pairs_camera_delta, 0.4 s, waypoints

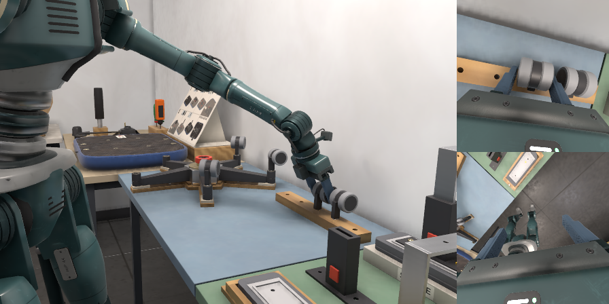R -70 -275 499, -1 98 20, -13 20 -97, 110. L 251 113 1095, 40 85 34, 40 18 -90, 59. Base. Camera 391, 1 -98 -20

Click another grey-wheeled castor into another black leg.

R: position x=+0 y=+0 z=+0 | L: position x=+0 y=+0 z=+0 rotation rx=+0.0 ry=+0.0 rz=-0.1 grip=-18 | base forward=+0 left=+0 turn_left=+0.0
